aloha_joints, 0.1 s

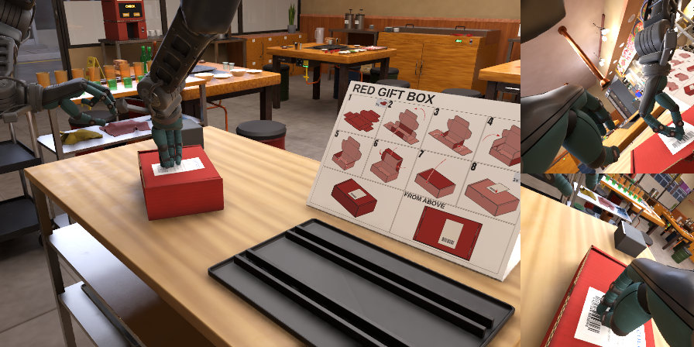R joints -29 63 -64 121 137 26 -125, 49 -164 909, 0 -1 -100, 56 83 -1, 0, tips 13 41 122, 22 49 125, 3 49 124, -12 51 121. L joints -26 25 -97 89 -117 -84 105, -24 -32 1011, 70 -24 -68, -60 32 -73, 24, tips 15 -27 124, 24 -66 125, 6 -66 125, -10 -40 66. Torso joints 615. Base. Camera -430 -1031 1262, 62 69 -37, 74 -67 -1
[-0.452, 0.444, -1.694, 1.547, -2.041, -1.473, 1.838, 0.25, 0.015, -0.027, 0.124, 0.024, -0.066, 0.125, 0.006, -0.066, 0.125, -0.010, -0.040, 0.066, -0.503, 1.101, -1.115, 2.119, 2.390, 0.456, -2.182, 0.00, 0.013, 0.041, 0.122, 0.022, 0.049, 0.125, 0.003, 0.049, 0.124, -0.012, 0.051, 0.121, 0.615, 0.000, 0.000, 0.000]

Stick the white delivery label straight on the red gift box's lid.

[-0.441, 0.556, -1.700, 1.669, -2.050, -1.473, 1.829, 0.25, 0.015, -0.028, 0.124, 0.024, -0.066, 0.125, 0.006, -0.067, 0.125, -0.010, -0.040, 0.066, -0.528, 1.083, -1.123, 2.108, 2.349, 0.468, -2.166, 0.00, 0.013, 0.041, 0.122, 0.022, 0.050, 0.125, 0.003, 0.051, 0.126, -0.012, 0.051, 0.121, 0.615, 0.000, 0.000, 0.000]
